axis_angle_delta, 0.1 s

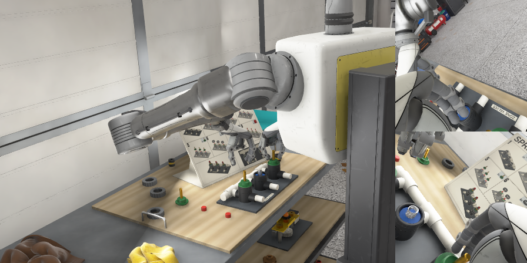R 556 -213 111, 0 0 -100, 69 73 0, 27, tips 15 29 135, 26 72 135, 7 72 136, -11 43 71. L 493 -15 164, 0 0 -100, 2 100 0, 44, tips 14 -20 134, 26 -80 135, 7 -80 135, -11 -43 71. Base. Camera -700 833 741, 83 -47 -30, -52 -85 -7

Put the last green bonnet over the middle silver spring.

right position: -0.1 0.0 1.2; gripper: 2.7; thumb: 0.0 0.1 0.0; index: 0.0 0.0 0.0; middle: 0.0 0.0 0.0; ring: 0.0 0.0 0.0
left position: 3.3 -0.3 2.3; rotation: 0.01 0.01 1.00 5.0; gripper: 6.3; thumb: -0.2 1.1 0.0; index: 0.0 -1.1 0.0; middle: 0.0 -1.1 0.0; ring: 0.0 0.0 0.0
base: 0.0 0.0 0.0
